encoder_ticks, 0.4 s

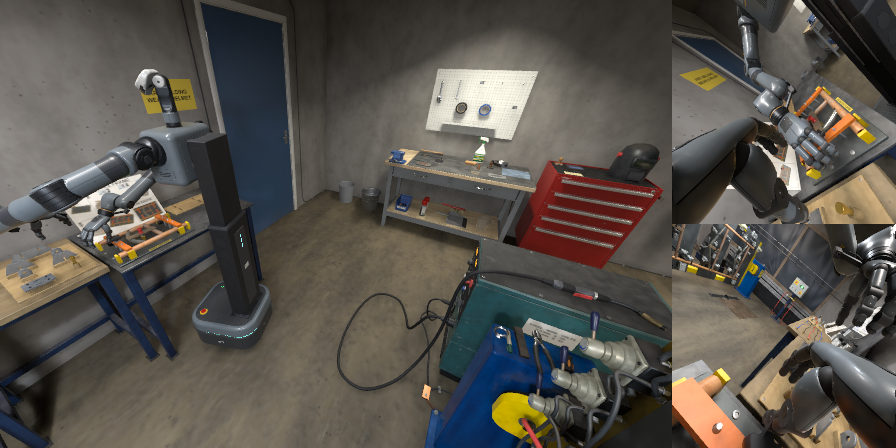R joints 57 5 -91 75 47 -22 13, 420 282 57, 3 21 -98, 12 97 22, 53, tips 21 15 124, 27 85 125, 6 85 125, -16 85 121. L joints 11 81 -32 77 -41 76 51, 464 384 194, 23 -25 -94, 19 96 -21, 80, tips 17 1 124, 28 -95 125, 6 -95 125, -17 -95 121. Torso joints 815. Base. Camera -888 1082 822, 12 -84 -53, -99 -16 3
2694,2107,1017,2900,2584,1802,2192,53,21,15,124,27,85,125,6,85,125,-16,85,121,2171,2967,1682,2924,1585,2918,2630,80,17,1,124,28,-95,125,6,-95,125,-17,-95,121,815,0,0,2048

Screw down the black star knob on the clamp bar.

2752,2088,991,2842,2707,1844,2128,58,16,10,124,27,85,125,6,85,125,-16,85,121,2169,2968,1683,2926,1586,2918,2630,80,17,1,124,28,-95,125,6,-95,125,-17,-95,121,815,0,0,2047
